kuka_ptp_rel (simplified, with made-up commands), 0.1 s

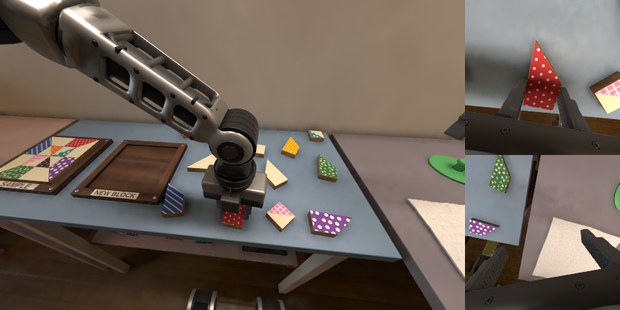R joints 125 68 -96 95 106 -115 4, 390 -380 223, 0 0 -100, 44 -90 0, 110. L joints 123 12 -120 122 110 -56 89, 298 21 24, 0 0 -100, -11 -99 0, 45. Torso joints 329. Base. Head 6 42. Camera 123 8 358, 73 7 -67, 10 -100 0

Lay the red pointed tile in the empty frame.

L: PTP_REL {A1 0.08, A2 0.05, A3 0.11, A4 0.01, A5 0.13, A6 -0.12, A7 -0.06}
L: GRIP(35.5)
